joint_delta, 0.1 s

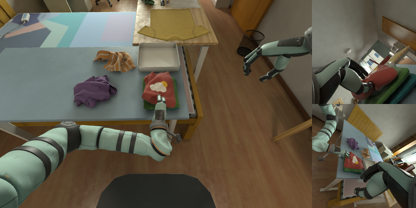R joints 40 94 -15 123 129 -75 15, 405 -275 1096, -1 0 -100, 64 77 -1, 26, tips 13 20 105, 18 59 105, 3 59 105. L joints 51 18 -88 99 -5 -118 139, 464 -23 866, 80 0 -60, -60 0 -80, 19, tips 13 -23 104, 18 -55 105, 3 -55 105. Torso joints 257. Base. Head 0 50. Camera 126 -2 1371, 55 0 -83, 0 -100 0

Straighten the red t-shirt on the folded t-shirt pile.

R501500500500501499500501t500499500m500501500 L490508508556533464482512t500508500i500492500m500491500 B500500500 E500499
